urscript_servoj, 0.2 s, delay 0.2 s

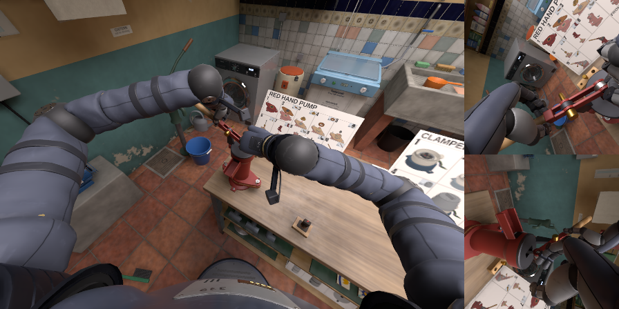R joints 59 30 -62 136 27 -91 -7, 476 -49 278, 69 -28 -67, 32 94 -6, 31, tips 15 24 124, 23 70 125, 6 70 125, -10 40 66, -22 39 60. L joints 87 31 -77 109 52 -89 42, 563 88 302, 15 30 -94, -90 43 -1, 12, tips 15 -33 124, 23 -60 125, 6 -60 126, -10 -43 56, -22 -41 51. Torso joints 787. Base. Head 5 50. Camera 127 6 644, 64 5 -77, 8 -100 0
servoj([1.0225, 0.5264, -1.0740, 2.3661, 0.4699, -1.5840, -0.1159]) # right
rq_move(172) # right
set_thumb([0.015, 0.024, 0.124]) # right
set_index([0.023, 0.070, 0.125]) # right
set_middle([0.006, 0.070, 0.125]) # right
set_ring([-0.010, 0.040, 0.066]) # right
set_little([-0.022, 0.039, 0.060]) # right
servoj([1.5269, 0.5495, -1.3512, 1.9085, 0.8997, -1.5581, 0.7257]) # left
rq_move(223) # left
set_thumb([0.015, -0.033, 0.124]) # left
set_index([0.023, -0.060, 0.125]) # left
set_middle([0.006, -0.060, 0.126]) # left
set_ring([-0.010, -0.043, 0.056]) # left
set_little([-0.022, -0.041, 0.051]) # left
set_torso([0.787])
set_base([0.000, 0.000, 0.0000])
set_head([0.0797, 0.8709])

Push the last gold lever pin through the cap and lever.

servoj([1.0152, 0.6819, -0.9084, 2.0595, 0.8519, -1.2913, -0.3646]) # right
rq_move(171) # right
set_middle([0.007, 0.070, 0.125]) # right
servoj([1.5280, 0.5490, -1.3505, 1.9081, 0.9004, -1.5597, 0.7257]) # left
rq_move(255) # left
set_thumb([0.017, -0.056, 0.116]) # left
set_index([0.021, -0.047, 0.120]) # left
set_middle([0.006, -0.048, 0.121]) # left
set_little([-0.021, -0.041, 0.051]) # left
set_base([0.000, 0.000, 0.0001])
set_head([0.0818, 0.8709])
